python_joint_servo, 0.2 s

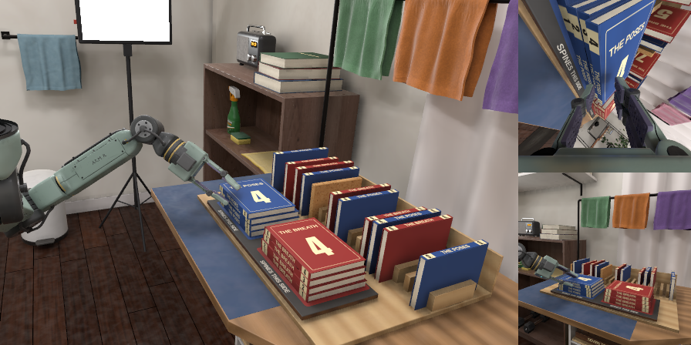R joints -93 57 67 120 -94 -70 90, 705 132 99, 64 -57 -52, 63 0 78, 33. Torso joints 604. Base. Camera 339 -748 526, 42 83 -36, 90 -43 5
arm.servo_j([-1.622, 0.993, 1.169, 2.090, -1.641, -1.228, 1.578])
arm.gripper.move(0.033)
torso.move(0.604)
base.move(0.000, 0.000, 0.000)

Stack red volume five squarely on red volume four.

arm.servo_j([-1.588, 1.005, 1.162, 2.072, -1.632, -1.221, 1.565])
